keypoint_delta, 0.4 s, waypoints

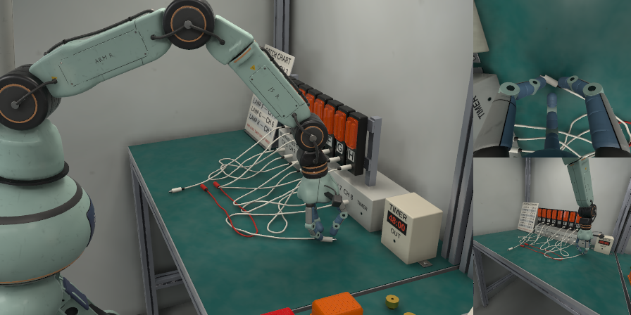R 195 651 1059, 17 98 -4, -97 17 17, 24, tips 0 -20 147, 17 10 146, -17 10 147. Base. Camera 681, -1 40 92, 100 2 0

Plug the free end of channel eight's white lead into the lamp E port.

R501510500505499501496501503t500500500i500500500m500500500
